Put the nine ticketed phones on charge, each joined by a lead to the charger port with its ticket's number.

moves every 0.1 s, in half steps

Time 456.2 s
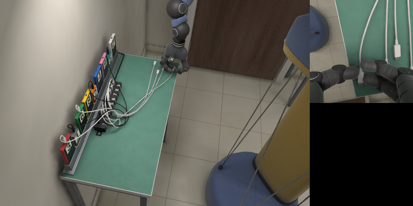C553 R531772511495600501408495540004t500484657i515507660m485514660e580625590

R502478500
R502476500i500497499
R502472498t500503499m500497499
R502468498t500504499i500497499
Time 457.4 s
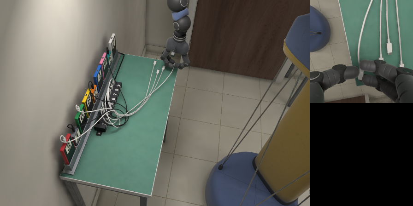C553 R531763511495600501409495540002t500485659i515505659m485512659e573611590

R491460491497500504500t500506497i500496499
R491472491493502507500i500496498e406378462
R491478489493502507500m500495498e407384454
R491480489491502507500t500507496i500495498e430412459
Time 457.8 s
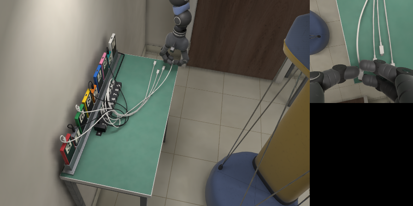C553 R529756510491600498409493541001t500485659i515505660m485512660e558591585

R493480493491502507500e449426466
R489478495491502509500e464442472
R491478495493502509500
R491478493493502509500
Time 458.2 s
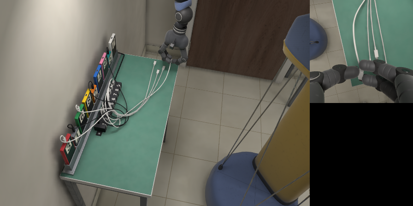C553 R526753508486599493410490543001t500485659i515504660m485512660e550578579

R489478493493502507500
R483474490489504511500
R463456483479508521500
R446438475470514532500
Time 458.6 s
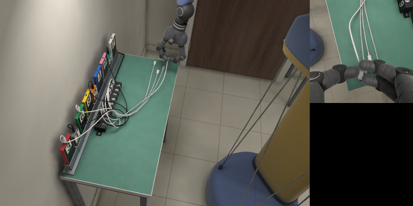C553 R521747506476596485413486547001t500485660i515504660m485512660e547569576

R431424467468520536500e508458497
R418418458468528536500e515478508
R405412452467534537500e520504514
R402412448467534537500
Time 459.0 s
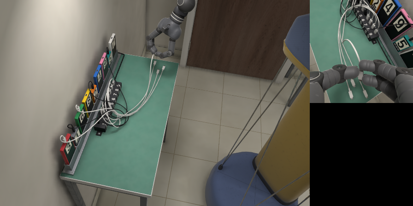C553 R504730498450582472428479566001t500485659i515504660m485512660e550563577

R405414450468534536500
R404414448467536539500
R417436450472534534500
R438470458479526527500
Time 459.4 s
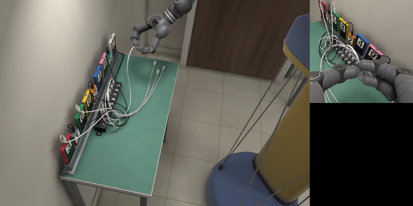C553 R484714489426562472451480585001t500485660i515504660m485512660e556574583

R448492460485522520500
R455502466486522518500
R457502461486522518500
R459502461486522518500
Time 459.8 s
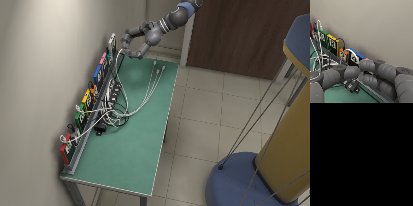C553 R473713482415549479467484593001t500485660i515504660m485512660e566604588

R459502463486520518500
R459502463488520518500
R459502463488520518500
R457500463486520518500
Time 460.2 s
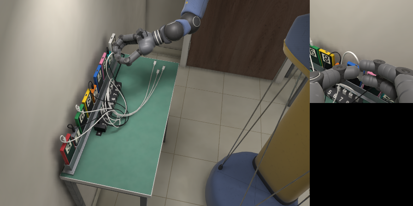C553 R464714474408537487482490598001t500485660i515504660m485512660e575638584

R447510467484518516500e521636443
R433522468479514513500
R433528481481506507500
R447530497484498498500
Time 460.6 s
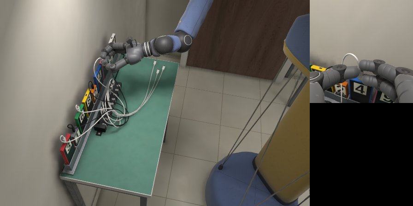C553 R450718469404528492492501600001t500485660i515504660m485512660e577661573

R467522506489494495500
R481514507493494495500
R492506503
hold
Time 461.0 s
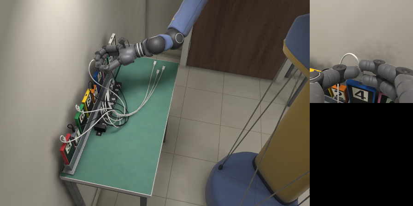C553 R445722470405530488489507599001t500485660i515504660m485512660e575658574

hold
hold
hold
R504502499490498499500
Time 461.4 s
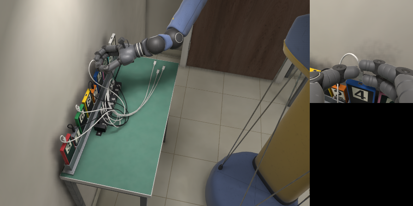C553 R445722470406531487489508599001t500485660i515504660m485512660e575658574

R504506501482496500500
R504508503480496501500
R504506503484498502500
hold
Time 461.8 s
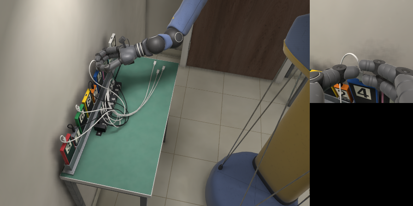C553 R445724471406528482487520597001t500485660i515504660m485512660e577657575

hold
hold
hold
R502498498
R500500498
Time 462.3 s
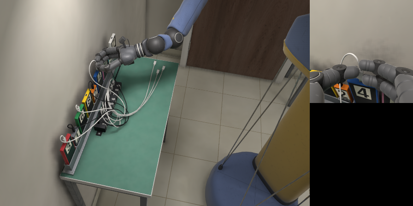C553 R445724470406528482487520597001t500485660i515504660m485512660e577657575

R500500498
R502500498
R502500498e494496501
R500500500504500499500
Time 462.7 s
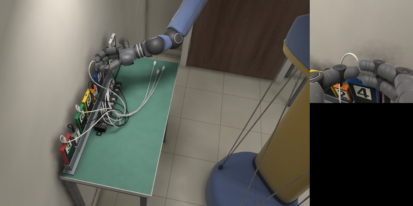C553 R444725470406528482487520597001t500485660i515504660m485512660e577658575

R498500500508500499500
R498502498512500498500m500495498
R500504498512500498500
R501506496512500498500
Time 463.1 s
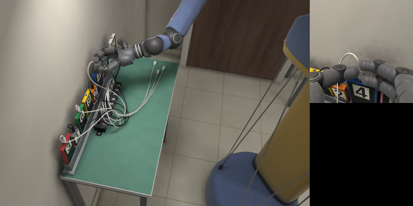C553 R443725470406530484487514598001t500485660i515504660m485512660e576658574

hold
R504506497
hold
hold
